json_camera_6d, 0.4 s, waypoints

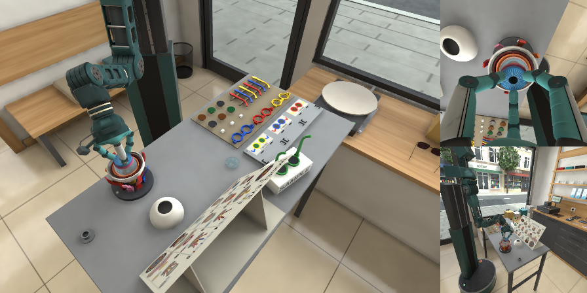R -297 27 780, -1 65 76, -56 -63 54, 36, tips 0 -25 151, 23 13 152, -23 13 152. Base. Camera 759, 1 -66 -75
{"arm": {"position": [-0.297, 0.027, 0.780], "rotation": [-0.829, 0.420, -0.370, -0.560, -0.632, 0.536], "gripper": 0.036, "thumb": [0.000, -0.025, 0.151], "index": [0.023, 0.013, 0.152], "middle": [-0.023, 0.013, 0.152]}, "base": [0.000, 0.000, 0.000]}

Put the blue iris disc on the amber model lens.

{"arm": {"position": [-0.297, 0.028, 0.781], "rotation": [-0.829, 0.419, -0.370, -0.559, -0.631, 0.537], "gripper": 0.038, "thumb": [0.000, -0.031, 0.151], "index": [0.026, 0.015, 0.151], "middle": [-0.026, 0.015, 0.151]}, "base": [0.000, 0.000, 0.000]}
